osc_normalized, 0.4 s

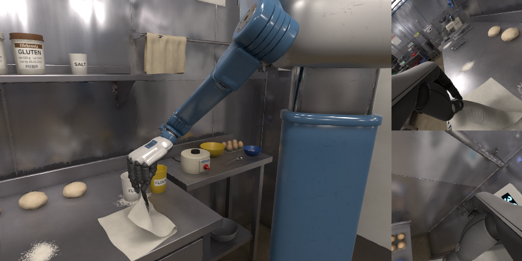R 781 107 1455, 0 0 -100, 100 0 0, 136, tips 21 -15 175, 30 148 177, 6 149 178, -18 150 173, -40 147 146. L -204 622 1036, -9 10 -99, 71 -70 -13, 0, tips 21 -59 175, 24 -75 177, 9 -65 89, -14 -61 80, -31 -59 72. Camera -953 330 1446, 96 13 -24, 13 -99 1

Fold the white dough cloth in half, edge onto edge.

[0.000, -0.002, 0.000, 0.000, 0.000, 0.000, -1.00, 0.000, 0.000, 0.000, 0.000, 0.000, 0.000, 0.000, 0.000, 0.000, 0.000, 0.000, 0.000, 0.000, 0.000, 0.000, 0.155, -0.179, 0.224, 0.064, 0.074, 0.002, 1.00, 0.000, 0.000, 0.000, 0.000, 0.000, 0.000, 0.000, 0.000, 0.000, 0.000, 0.000, 0.000, 0.000, 0.000, 0.000]
